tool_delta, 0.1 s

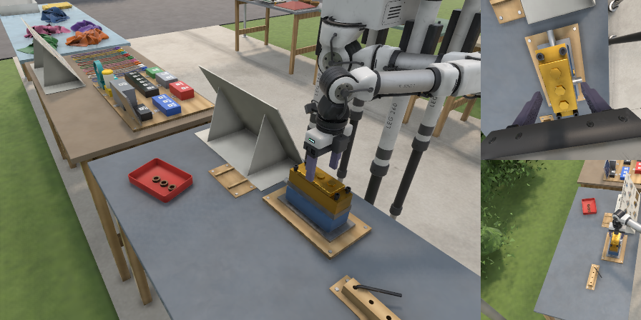R 206 482 637, 0 100 0, 81 0 58, 75. Base. Camera 639, 0 58 82, 100 0 0

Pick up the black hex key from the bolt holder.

R500500478500500500500 B500500500
